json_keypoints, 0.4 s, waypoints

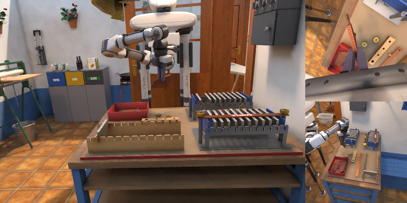R 558 -17 209, -18 0 -98, 72 68 -13, 8. Base. Camera 1578 -3 391, -96 -6 -29, -5 100 -5
{"arm": {"points": [580.4, -17.1, 327.1, 548.4, -26.7, 211.0, 568.5, -7.8, 207.2]}, "base": [0.0, 0.0, 0.000]}

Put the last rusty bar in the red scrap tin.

{"arm": {"points": [570.0, -133.9, 301.0, 526.3, -137.7, 188.8, 544.9, -132.7, 183.2]}, "base": [0.1, 0.0, 0.000]}
